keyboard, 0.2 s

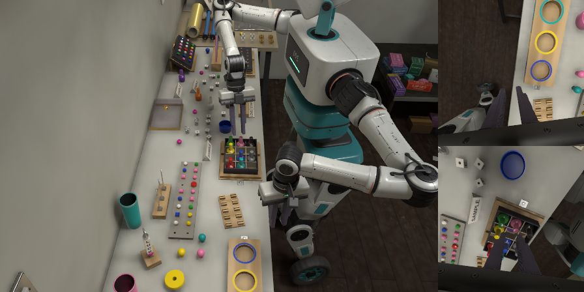R 74 923 1065, 7 94 -33, 98 0 21, 25. L 174 906 637, 0 100 0, -98 0 -22, 25. Base. Camera 1029, 0 69 73, 100 0 0

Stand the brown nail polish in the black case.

R> a6 w49 i3 j1 z5
